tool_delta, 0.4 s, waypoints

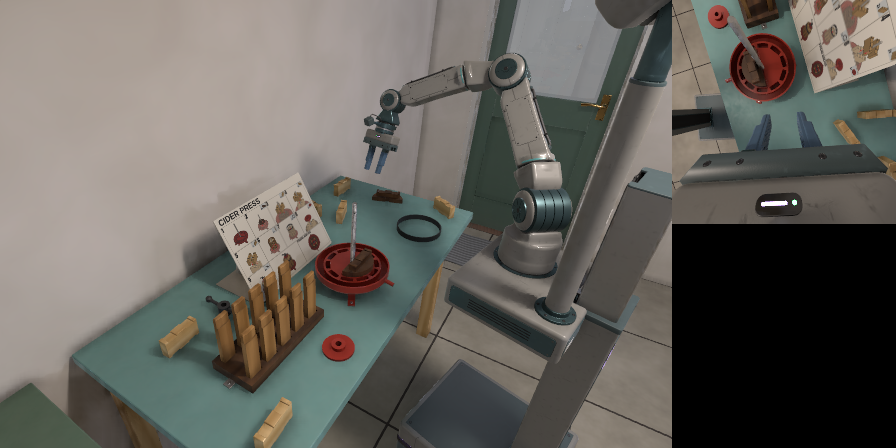R 132 556 1260, -26 93 -27, -72 0 70, 37. Base. Camera 894, 1 53 85, 100 -1 0

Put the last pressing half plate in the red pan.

R499501501500500500500 B587490366
